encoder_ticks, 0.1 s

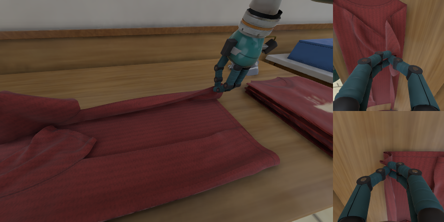R joints 58 47 -49 101 -121 87 44, 504 -164 876, 25 7 -97, -94 -22 -26, 0, tips 0 -4 146, 12 6 147, -12 7 146. L joints 49 87 -41 134 -98 85 71, 342 311 950, 14 3 -99, 97 20 14, 0, tips 0 7 146, 12 -2 146, -12 -3 147. Torso joints 487. Base. Head 0 42. Camera 192 0 1051, 74 0 -67, 0 -100 0
2710,2582,1493,3199,673,3041,2544,0,0,-4,146,12,6,147,-12,7,146,2603,3038,1578,3569,936,3014,2859,0,0,7,146,12,-2,146,-12,-3,147,487,0,0,2048,2048,2526

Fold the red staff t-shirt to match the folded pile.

2685,2597,1493,3237,656,3027,2561,0,0,24,127,12,-15,135,-12,-15,135,2559,3056,1570,3630,893,2982,2904,0,0,-21,128,12,18,134,-12,20,134,487,0,0,2048,2047,2526
